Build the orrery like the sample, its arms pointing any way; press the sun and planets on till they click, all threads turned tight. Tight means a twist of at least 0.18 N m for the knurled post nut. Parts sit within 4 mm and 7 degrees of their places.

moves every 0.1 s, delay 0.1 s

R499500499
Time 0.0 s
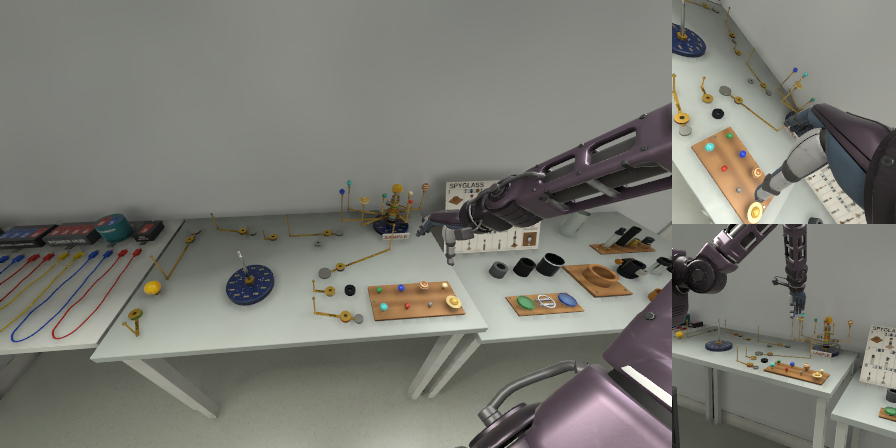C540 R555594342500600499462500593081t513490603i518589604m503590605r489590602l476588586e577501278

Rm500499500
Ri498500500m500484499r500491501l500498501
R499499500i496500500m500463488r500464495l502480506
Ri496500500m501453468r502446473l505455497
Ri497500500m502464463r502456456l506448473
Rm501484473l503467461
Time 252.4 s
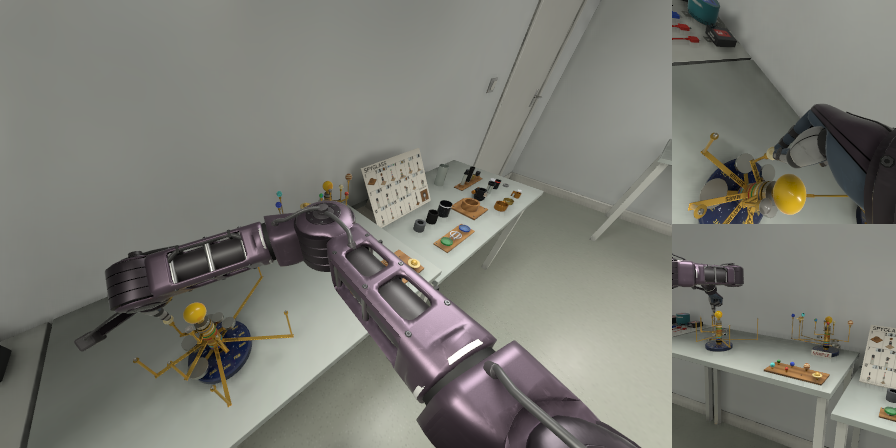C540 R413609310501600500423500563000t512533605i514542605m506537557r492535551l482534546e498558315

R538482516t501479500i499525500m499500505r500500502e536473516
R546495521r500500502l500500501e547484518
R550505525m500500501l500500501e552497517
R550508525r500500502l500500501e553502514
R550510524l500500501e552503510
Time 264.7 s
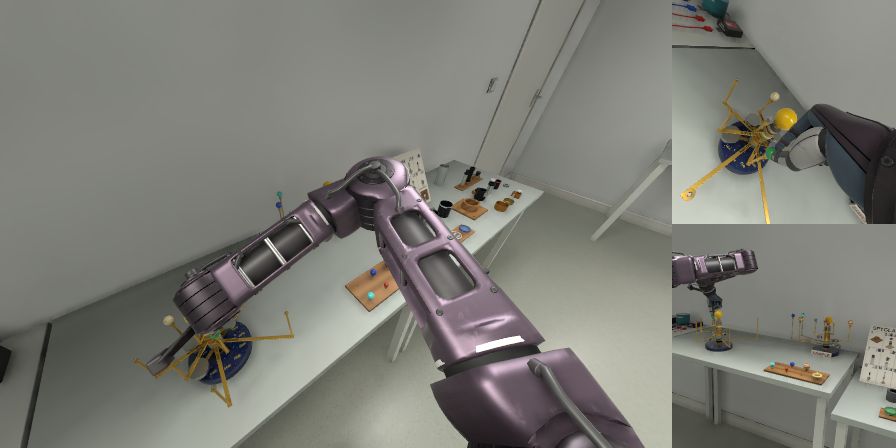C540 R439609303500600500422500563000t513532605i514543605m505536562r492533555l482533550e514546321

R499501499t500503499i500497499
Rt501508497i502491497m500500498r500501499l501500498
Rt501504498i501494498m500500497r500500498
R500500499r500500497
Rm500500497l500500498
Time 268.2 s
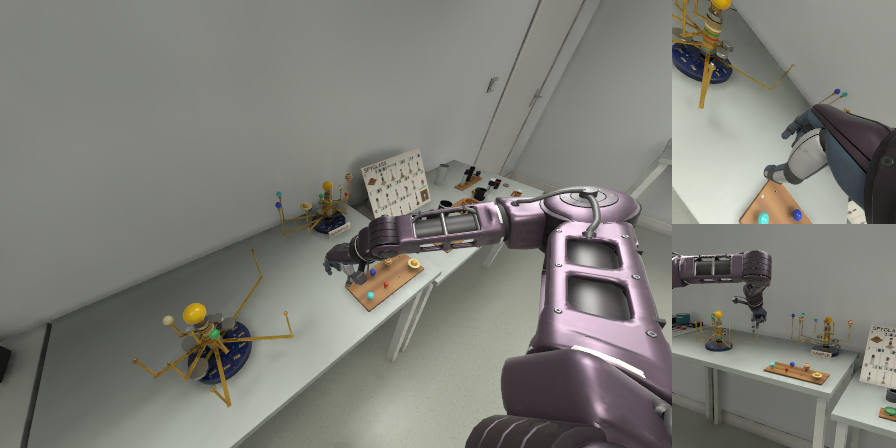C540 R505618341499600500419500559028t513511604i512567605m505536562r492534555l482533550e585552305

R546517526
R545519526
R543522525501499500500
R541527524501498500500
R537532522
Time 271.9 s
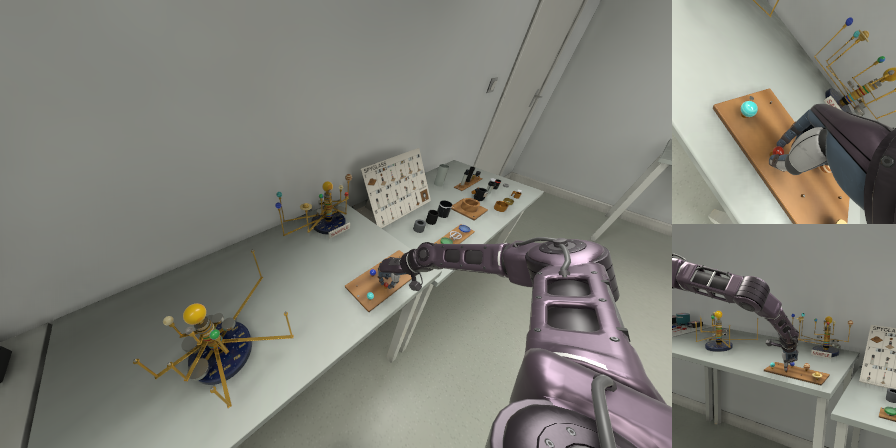C540 R539654361500600500417500556005t512525605i513550606m505536562r492534555l482533550e585570304

Rr500500497l500500498
R499498499i501495499m500500497l500500498
R499492499
R499482499
R496468497t500505499m500500498r500501499l500501499
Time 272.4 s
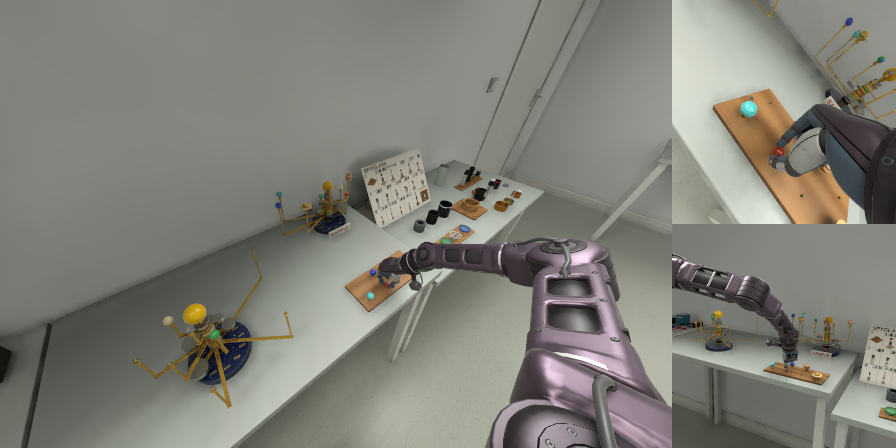C540 R538652361500600500417500556005t513525604i514549606m505537558r492533552l482533546e586568303

R492456494
R485450490
R478451486
R469455481499500499500
R463461477
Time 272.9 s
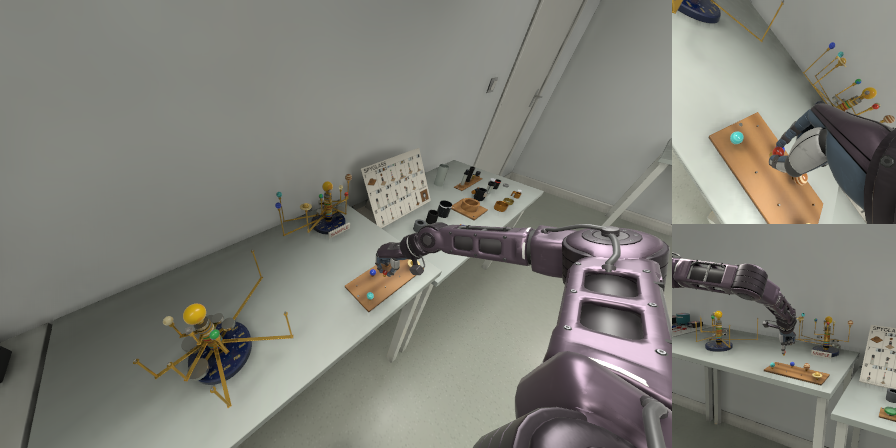C540 R532631357500600500417500556005t513525604i514549606m506537556r492534551l482534546e591559299

R458468475
R455474473e490485509
R452480472
R451484471
R451487470499500499500
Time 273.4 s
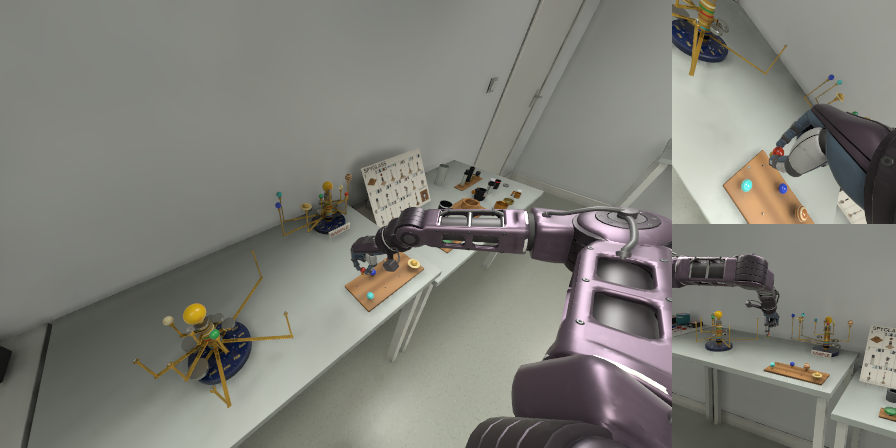C540 R511617345501600500417501556005t513525604i514549606m506537556r492534551l482534546e586553304

R450489469
R450490470e465490524
R450490470
R450489470499500500500
R450490469
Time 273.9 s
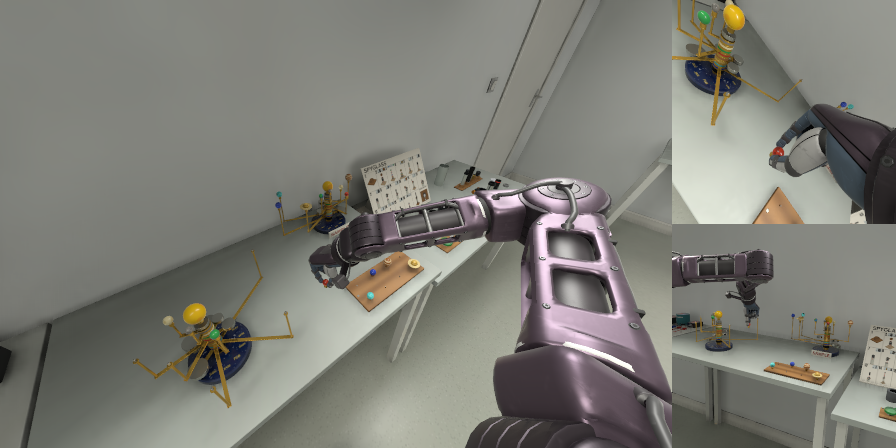C540 R487612330502600499417502556005t513525604i514549606m506537556r492534551l482534546e568548316

R450490469t501505499r500501499e449491519
R451490470
R451490470
R450490470500500499500
R450490469e440491503
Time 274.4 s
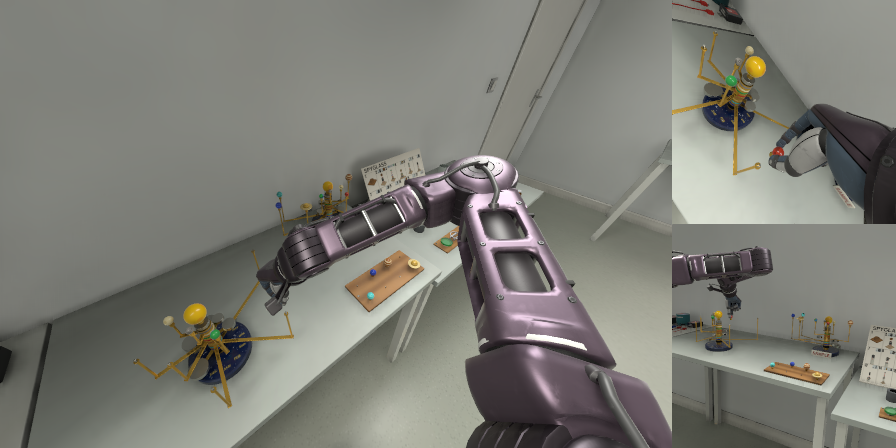C540 R463607316502600498417503556005t513525605i514549606m506537556r492535550l482534546e541545323

R450490469e441490498
R450491469e442493494
R451493470499500500500e444495490
R451495470
R450498469
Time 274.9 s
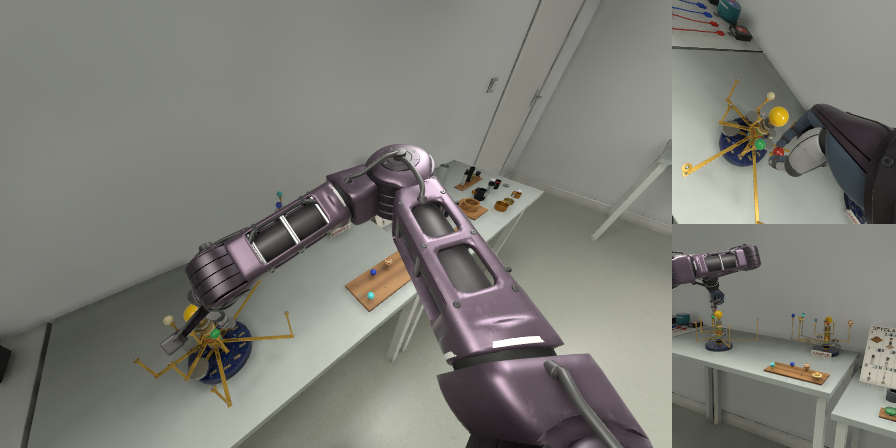C540 R439603301504600497417505556005t513525605i514549606m506537556r492535550l482534546e513541320

R454506472
R462514476500500500500
R477518485e476525492
R491517493e489529498
R499511499e499521502
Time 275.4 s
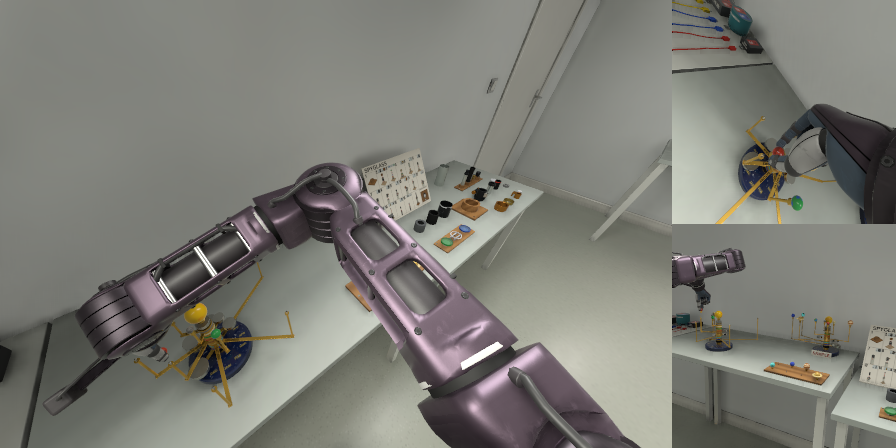C540 R422608290504600497417505556005t513525605i514549606m506537556r492535550l482534546e497550314

Re500510501
hold
hold
hold
R500500499t502506499i500495498
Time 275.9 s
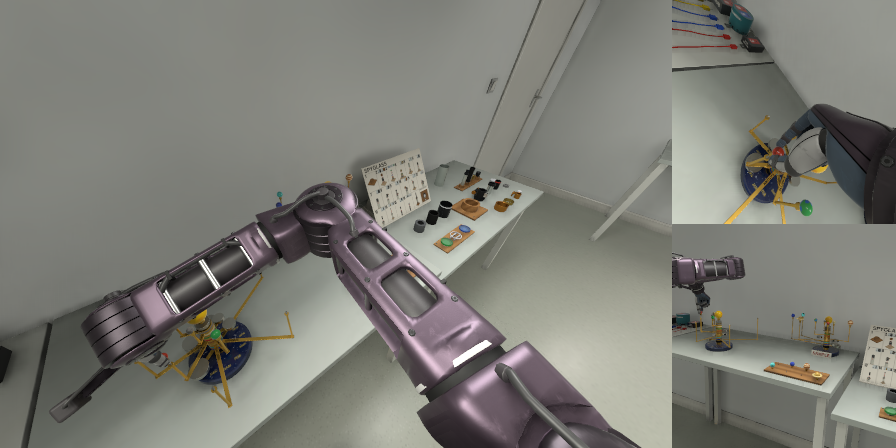C540 R421610290504600497417505556005t513525605i514549606m506537556r492535550l482534546e496553315

hold
R501501499
hold
hold
hold
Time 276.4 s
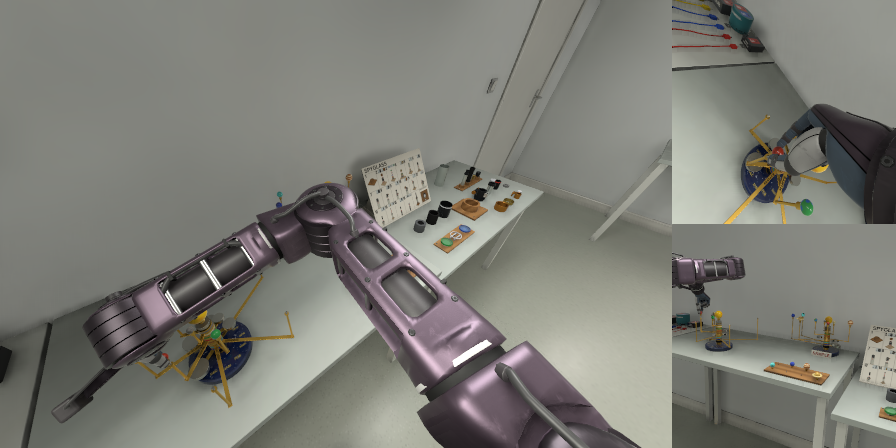C540 R422610290504600497417505556005t515525605i513549605m506537556r492535550l482534546e497553315

R500501499t499505498
R501503499
R501505499
R500505499e501510501
R500505499
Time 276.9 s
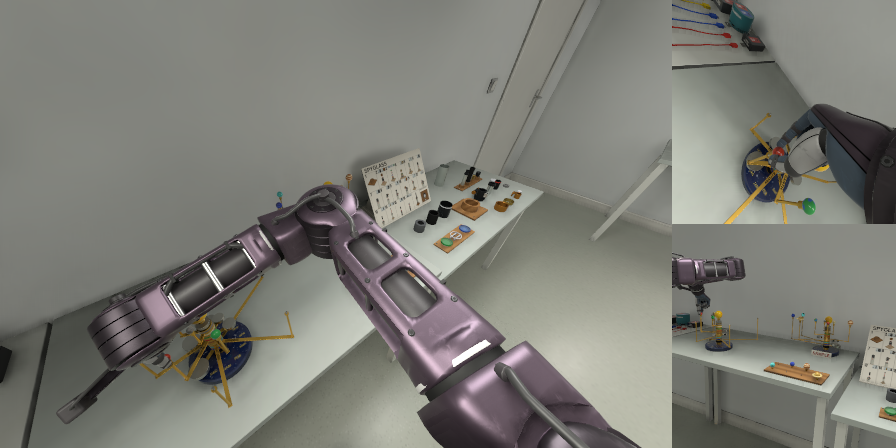C540 R422612290504600497417505556005t514525604i513549605m506537556r492535550l482534546e497555315

R500505500
hold
hold
hold
Rt500504499i501496499
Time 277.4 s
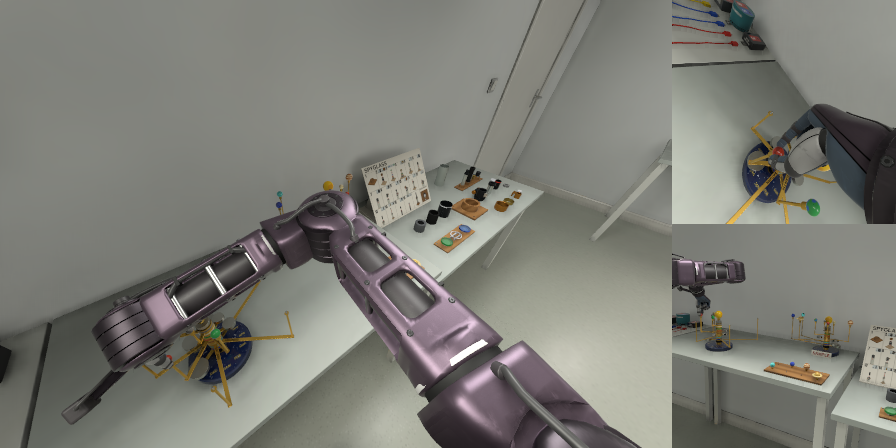C540 R422613291504600497417505556005t514525604i513549605m506537556r492535550l482534546e497556315

Rt500501500i500499500
Rt500499500i500501500
Rt500497500i499503500
Rt500495500i499504500
Rt500496500
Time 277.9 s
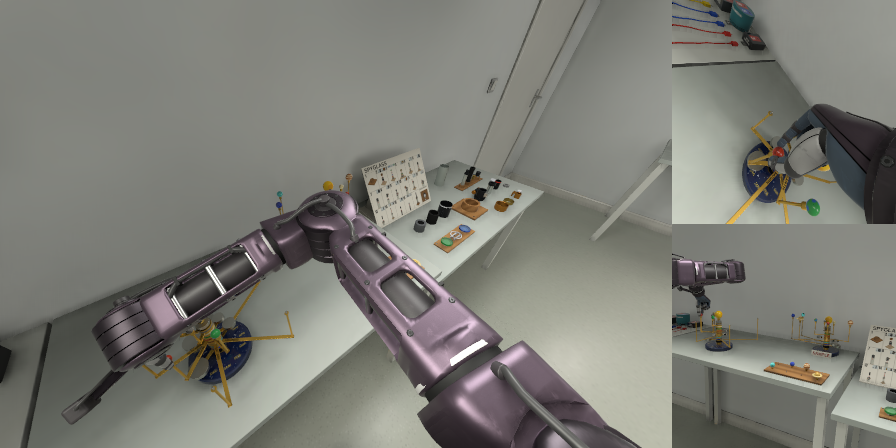C540 R422613291504600497417505556010t513522604i513552606m506537556r492535550l482534546e497556315

Rt500499500i500505500m500500502r500500502l500500501
Rt500501500m500501503r500498503
Rt499502500m500501503r500499504
Rt499501500m500500502r500499503l500500501
R500498498m500500502l500500501
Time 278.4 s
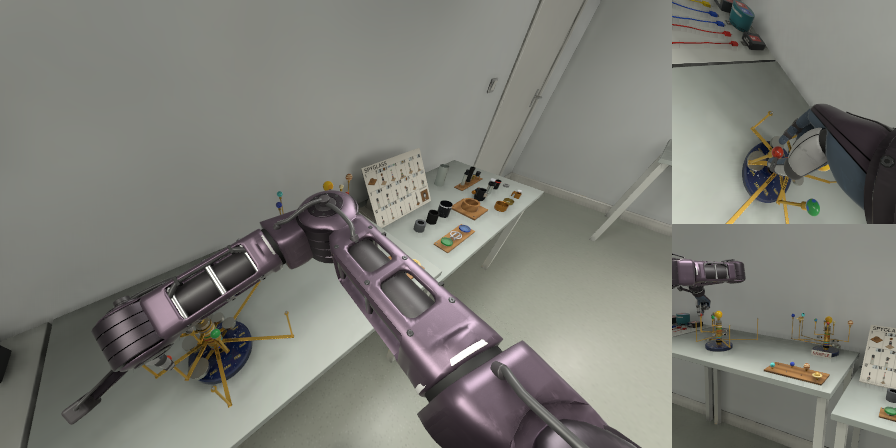C540 R422613291504600497417505556013t513522604i513557606m506537559r492534554l482534547e497556315

R501493498502500502500r500500501l500500501e501487500
R501487498503500504500m500500502r500500501l501499503e502479500
R501489499503500503500e502483500
Rl500500501e501493500
Rl500500501
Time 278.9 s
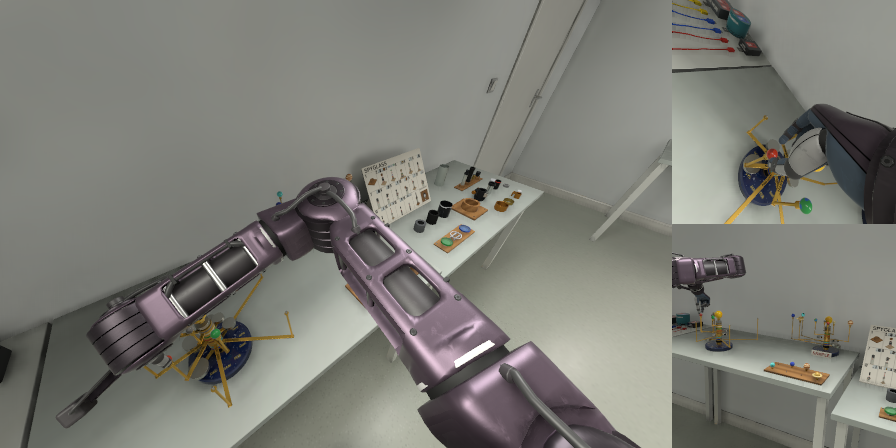C540 R422609291500600500417500556013t513521604i513557606m506537562r492534555l482533550e497551315

hold
hold
Rt500505500i500494500
hold
Ri500494500
Rt500504500i501493500
